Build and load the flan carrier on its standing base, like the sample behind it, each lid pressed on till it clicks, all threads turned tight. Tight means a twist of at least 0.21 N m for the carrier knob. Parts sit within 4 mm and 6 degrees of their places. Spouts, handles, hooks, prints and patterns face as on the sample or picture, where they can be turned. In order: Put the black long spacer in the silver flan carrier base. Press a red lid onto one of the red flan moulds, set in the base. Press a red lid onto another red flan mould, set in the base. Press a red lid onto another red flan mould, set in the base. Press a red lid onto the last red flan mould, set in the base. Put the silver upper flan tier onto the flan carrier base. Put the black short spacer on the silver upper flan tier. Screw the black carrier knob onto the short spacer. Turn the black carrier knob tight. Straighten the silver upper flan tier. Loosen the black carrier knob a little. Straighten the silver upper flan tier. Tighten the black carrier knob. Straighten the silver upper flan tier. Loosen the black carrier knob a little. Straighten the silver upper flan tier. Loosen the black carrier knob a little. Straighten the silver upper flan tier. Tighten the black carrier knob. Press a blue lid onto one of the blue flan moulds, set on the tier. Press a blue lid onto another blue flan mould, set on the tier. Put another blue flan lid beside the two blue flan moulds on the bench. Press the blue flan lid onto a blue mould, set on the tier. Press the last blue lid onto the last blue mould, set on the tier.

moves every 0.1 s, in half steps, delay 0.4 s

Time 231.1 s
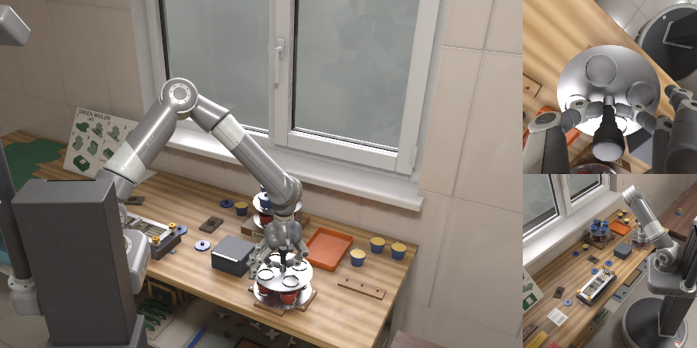C528 R515749556500600500401500488014t500479657i530598674m500516660r470601674e441619580

R500500500499528498500t500509495i500500501r500496502
Rt500511494i500501500m500481489
Rt500513493i500501500m500478487r500498500
Rt500515491m500474484r500499500
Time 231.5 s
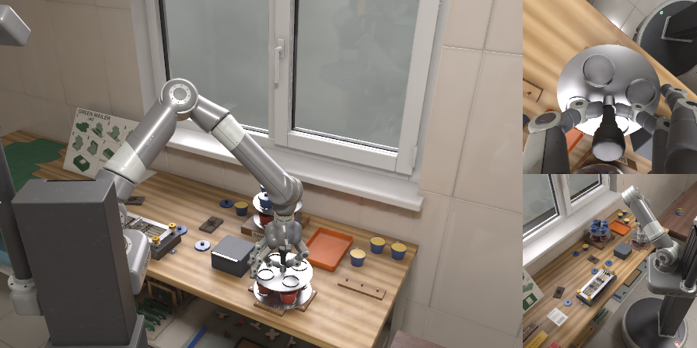C528 R515749556499600500400499499014t500479657i530593677m500516660r470599675e441620581

Rt500517490m500471481
Rt500519488m500469478
Rt500521487m500466475
R500498497
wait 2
R500498497502522499500
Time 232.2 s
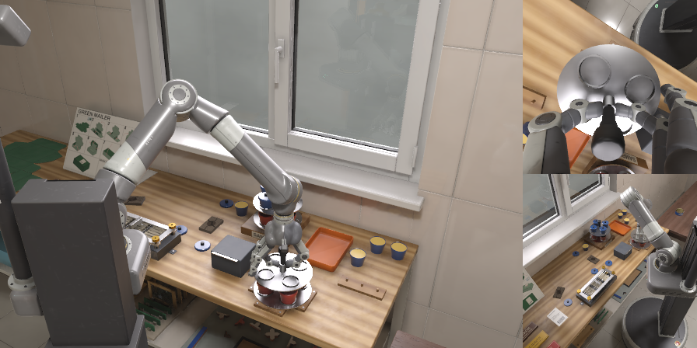C528 R515749556499600500400499507013t500479657i530594677m500516659r470595676e440622583

R500498497502538499500
R502498499499528498500
hold
hold
R500500497500516497500
